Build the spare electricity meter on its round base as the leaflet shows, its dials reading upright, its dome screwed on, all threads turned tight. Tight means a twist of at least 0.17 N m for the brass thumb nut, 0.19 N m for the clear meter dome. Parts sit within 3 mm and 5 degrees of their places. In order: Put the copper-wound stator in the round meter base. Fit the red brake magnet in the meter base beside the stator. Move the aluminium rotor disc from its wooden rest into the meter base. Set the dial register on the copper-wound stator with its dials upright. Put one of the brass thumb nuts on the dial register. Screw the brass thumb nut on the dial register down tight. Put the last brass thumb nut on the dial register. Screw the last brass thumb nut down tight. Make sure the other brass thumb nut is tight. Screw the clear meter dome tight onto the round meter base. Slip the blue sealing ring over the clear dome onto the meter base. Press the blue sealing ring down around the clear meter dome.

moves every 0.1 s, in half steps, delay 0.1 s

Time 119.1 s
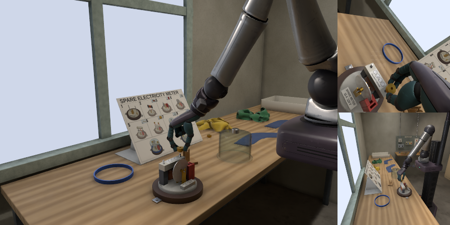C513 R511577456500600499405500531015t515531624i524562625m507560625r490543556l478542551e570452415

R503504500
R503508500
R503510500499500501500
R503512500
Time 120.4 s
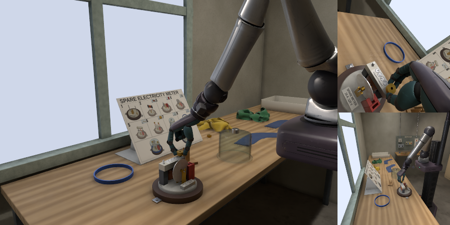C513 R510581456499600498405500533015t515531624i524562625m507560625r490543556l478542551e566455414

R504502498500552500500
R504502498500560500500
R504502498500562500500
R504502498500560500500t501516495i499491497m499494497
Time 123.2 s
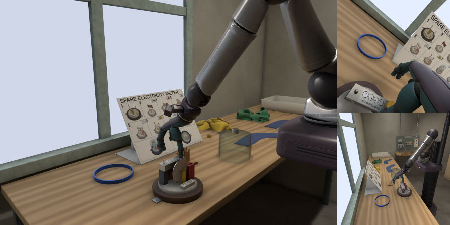C513 R501582461500600500432500574078t517497624i524590625m507590626r490540566l479539560e562461406

R493500531t498512501
R505500535t496511500
R519500529t493507500
R530500520t492502500
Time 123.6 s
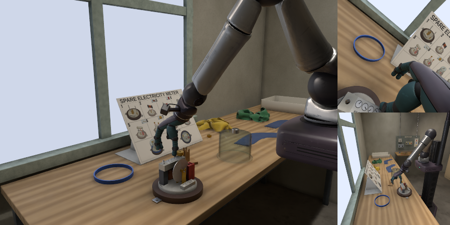C513 R500582466500600500433500574064t519511625i524590625m507590626r490540566l479539560e561460410

R536500506t492498500
R535500495t493494499
R528500482t495491499
R520500475t498489499
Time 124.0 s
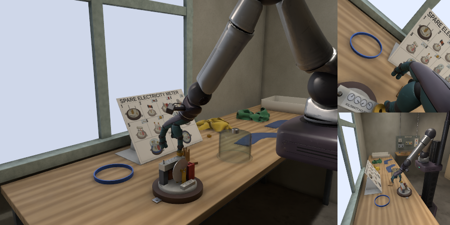C513 R505582466500600500432500574063t510512624i524590625m507590626r490540566l479539560e562460409

R509500470t502489500
R498498470t504490500
R488498475t507492500
R480498481t508495500
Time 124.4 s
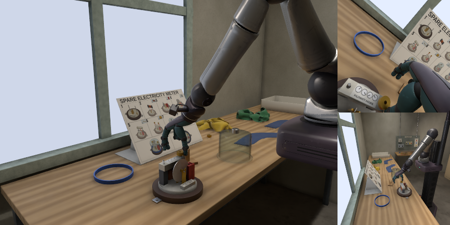C513 R505582462500600500432500573076t508499623i524590625m507590626r490540566l479539560e563460405

R476498491t509499500
R473498502t508502501
R476498514t507505501
R482498522t504507501
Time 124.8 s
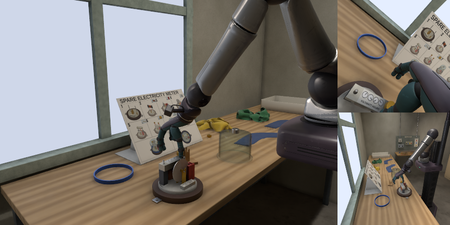C513 R501582461500600500432500573080t518495624i524590625m507590626r490540566l479539560e562461406

R489498520t501509501
Rt497508500
Rt495506500
Rt493505500
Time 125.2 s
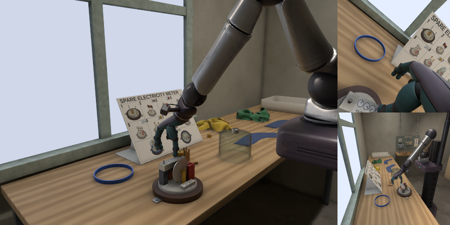C513 R499582464500600500432500574072t522504624i524590625m507590626r490540566l479539560e561461408

Rt492503500
Rt492502500
Rt492500500
R507500507t492499500
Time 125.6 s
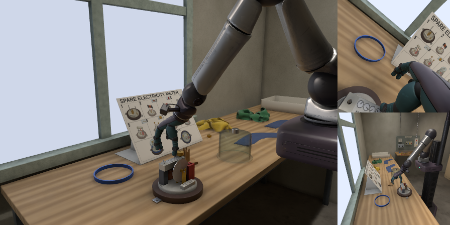C513 R499581464500600500433500574068t519507625i524590625m507590626r490540566l479539560e561461409

R510500515t492498500
R518500522t491497499
R528500520t490496499
R536500512t490494499
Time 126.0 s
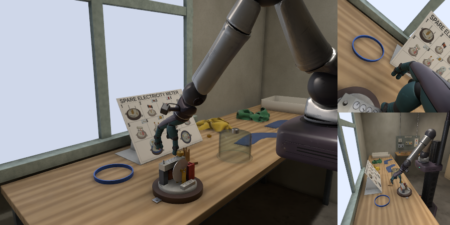C513 R500581466499600500433500574066t515510625i524590625m507590626r490540566l479539560e561460410

R538500500t492492499
R532500486t496490499
R523500478t501491499
R513500474t505497500
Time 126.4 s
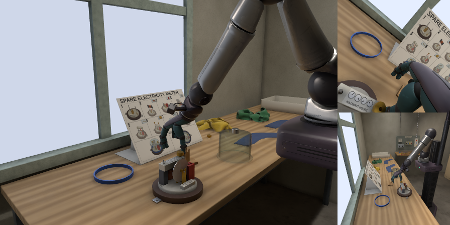C513 R505582466500600500432500574074t507501624i524590625m507590626r490540566l479539560e563460408

R502500474t507500500
R494498478t507502501
R485498481t507503501
R477498487t508504501
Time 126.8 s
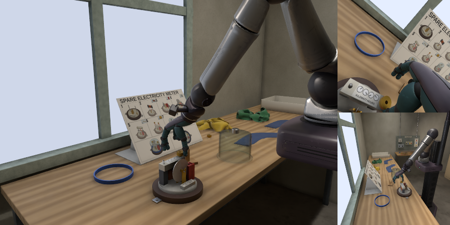C513 R505582462500600500432500573077t511499624i524590625m507590626r490540566l479539560e563460405

R473498497t508506501
R473498508t507507501
R478498521t504509501
R488498527t501509501
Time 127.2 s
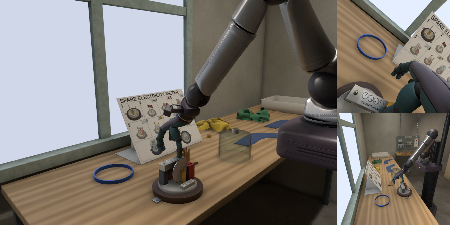C513 R501582462500600500432500573076t521500624i524590625m507590626r490540566l479539560e562461406

R497498533t498509501
R512500531t495505500
R523500525t493503500
R532500513501500499500t491500500
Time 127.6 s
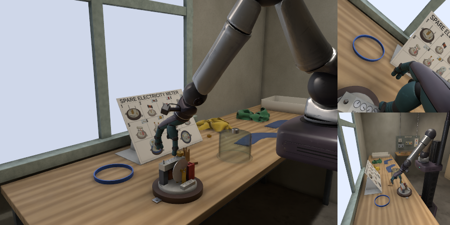C513 R500582466499600500432500574065t522510625i524590625m507590626r490540566l479539560e561460410

R535500503t491496499
R534500490t491492499
R528500479t493488499
R517500473t497486499
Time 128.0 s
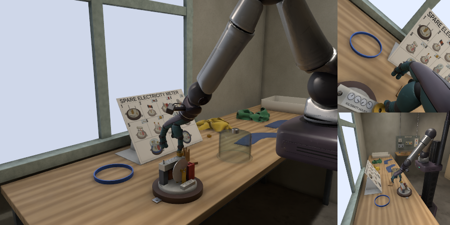C513 R505582466500600500433500574063t510512624i524590625m507590626r490540566l479539560e562460408

R503500470t501486499
R492500473t504489499
R484500479t506494500
R480498489t506499501
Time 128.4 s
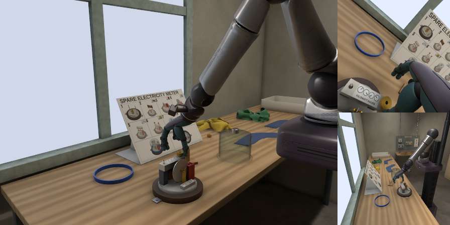C513 R505582462500600501432500574079t510497623i524590625m507590626r490540566l479539560e563460405

R477498498t506502501
R478498509t504504501
R481498518t503506501
R488498527t500507501
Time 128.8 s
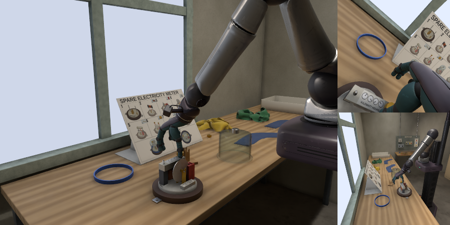C513 R501582462500600500432500574079t519496624i524590625m507590626r490540566l479539560e562461406

R498498531t498509501
R511498532t496510501
R524500527t492510500
R535500519
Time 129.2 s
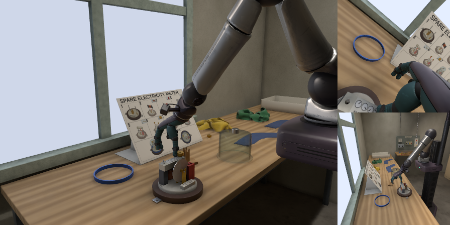C513 R500581465500600500433500574071t526504624i524590625m507590626r490540566l479539560e561460409

R540502507
R538502492t485497500
R529502478t488492500
R516500471t492489499
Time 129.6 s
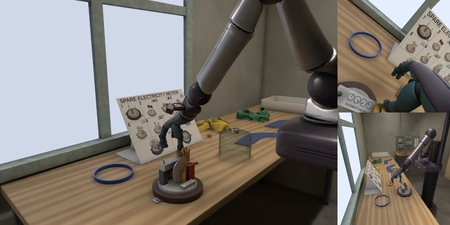C513 R505582466500600500433500574062t510513624i524590625m507590626r490540566l479539560e562460408

R505500472t498488499
R493500475t503489500
R487500479t506492500
R480498487t508496501
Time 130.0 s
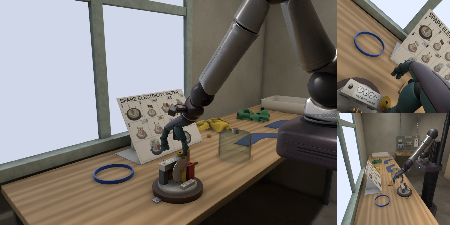C513 R505582462500600501432500574077t506499623i524590625m507590626r490540566l479539560e563460405

R476498497t509500501
R476498508t508503501
R479498519t507507501
R484498523t504509501
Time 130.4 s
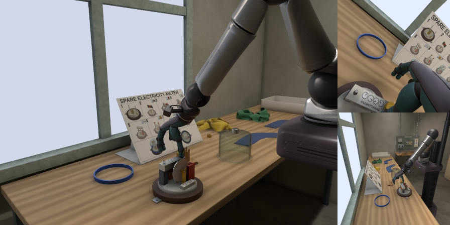C513 R501582461500600500432500574080t518495624i524590625m507590626r490540566l479539560e562461406

Rt501510501
Rt498510501
Rt496508500
Rt494505500
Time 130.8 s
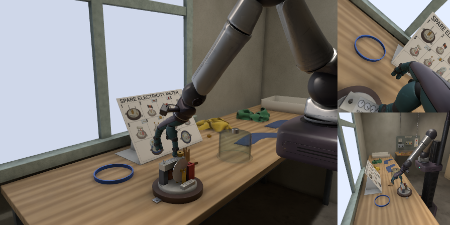C513 R499582464500600500433500574070t520506625i524590625m507590626r490540566l479539560e561461408

Rt494502500
R506498503t494499500
R509498511t494498500
R513500521t493497499
R522500523t492496499
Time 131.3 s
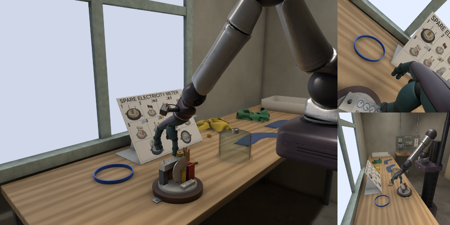C513 R499582464500600500433500574067t519509625i524590625m507590626r490540566l479539560e561461409

R532500519t492494499
R536500506t492492499
R537500493t494490499
R528500482t497488499
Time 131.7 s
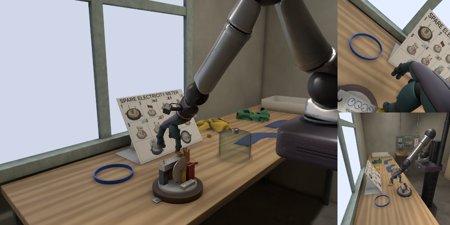C513 R503582467500600500433500574066t511509624i524590625m507590626r490540566l479539560e562460409

R519500474t500489499
R506498473t503493500
R498498473t504497500
R489498479t505502501
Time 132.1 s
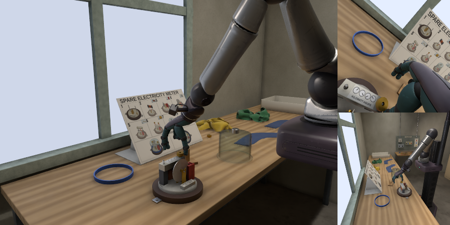C513 R506582463500600501432500574078t510497623i524590625m507590626r490540566l479539560e563460405

R484500485t504505501
R479498494t504507501
R475498504t503508501
R478498515t502509501
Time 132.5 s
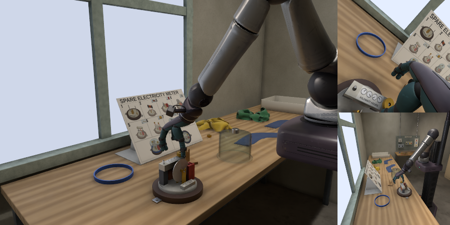C513 R503582461500600501432500574078t514497624i524590625m507590626r490540566l479539560e563461405

R481498523t502510501
R491498530t499511501
R503498535t497511501
R518498531t494508500
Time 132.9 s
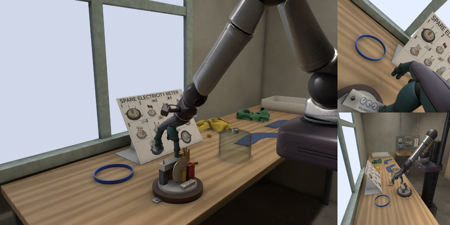C513 R499582463500600500433500574072t521504625i524590625m507590626r490540566l479539560e561461408

R529498524t493507499i500495500m500495499
R529488513t494510499i500488500m500488500
R520478505t496509500i500488500m500488500
R509470503t499503500i500488500m500488500
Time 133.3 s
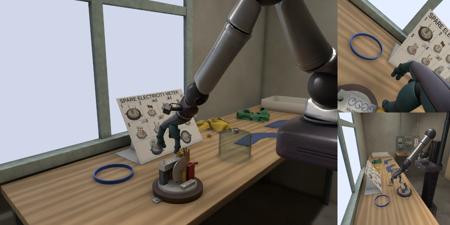C513 R503581467500600500433500574051t515516624i524582625m507582625r490540566l479539560e562459410

R504472498t500502500i500495500m500495500
R511480488t500502500i500495500m500495500
R519490474i499499500m500498500l500500499
R528498458i500498500m500498500
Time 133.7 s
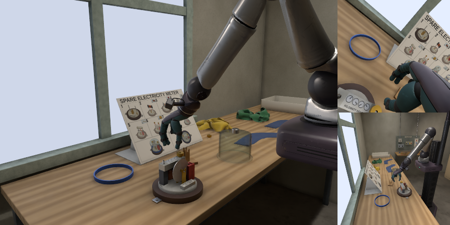C513 R504577466500600500432500574039t515520624i524574625m507574625r490540566l479539560e566456410

R535504448t500505499i500497499m500497499r500500499
R534508449t500501500i500499500m500499500r500501500
R530512457l500500501
R522516471
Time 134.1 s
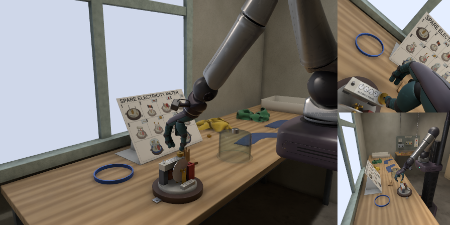C513 R508578458500600501432500574034t515523624i524572625m507572625r490540566l479539559e569457401

R514520485t500499500
R507520496
R503518500r500499500
hold
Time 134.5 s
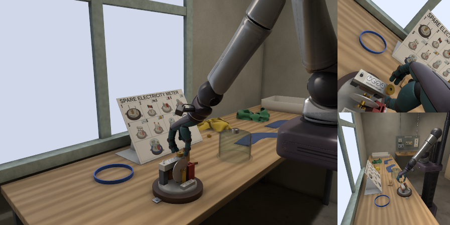C513 R510581456500600501432500574036t515522624i524572625m507572625r490541566l479539560e568460398

hold
hold
hold
Rt500510500i500489500m500489500
R503498500499504501500t500512500i500488500m500488500
